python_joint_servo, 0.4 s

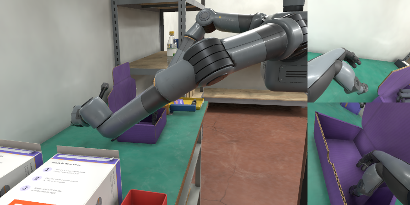R joints 98 39 -135 88 -9 -4 130, 596 -29 779, 0 0 -100, 75 66 0, 60, tips 17 9 124, 27 85 125, 6 85 124, -16 85 121. L joints 62 64 -94 68 24 31 128, 706 229 890, 3 -86 -50, -100 -2 -2, 60, tips 16 -8 124, 27 -85 125, 6 -85 125, -16 -85 121. Torso joints 608. Base. Camera 209 1071 1199, 29 -92 -27, -96 -29 -3
right.servo_j([1.708, 0.684, -2.362, 1.528, -0.157, -0.062, 2.277])
right.gripper.move(0.060)
right.move_thumb(0.017, 0.009, 0.124)
right.move_index(0.027, 0.085, 0.125)
right.move_middle(0.006, 0.085, 0.124)
right.move_ring(-0.016, 0.085, 0.121)
left.servo_j([1.077, 1.116, -1.641, 1.185, 0.424, 0.549, 2.236])
left.gripper.move(0.060)
left.move_thumb(0.016, -0.008, 0.124)
left.move_index(0.027, -0.085, 0.125)
left.move_middle(0.006, -0.085, 0.125)
left.move_ring(-0.016, -0.085, 0.121)
torso.move(0.608)
base.move(0.000, 0.000, 0.000)

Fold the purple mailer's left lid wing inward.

right.servo_j([1.687, 0.680, -2.356, 1.515, -0.161, -0.063, 2.272])
right.gripper.move(0.062)
right.move_thumb(0.017, 0.008, 0.124)
right.move_middle(0.006, 0.089, 0.125)
left.servo_j([1.022, 1.121, -1.537, 1.356, 0.450, 0.349, 2.196])
left.gripper.move(0.061)
left.move_thumb(0.017, -0.009, 0.124)
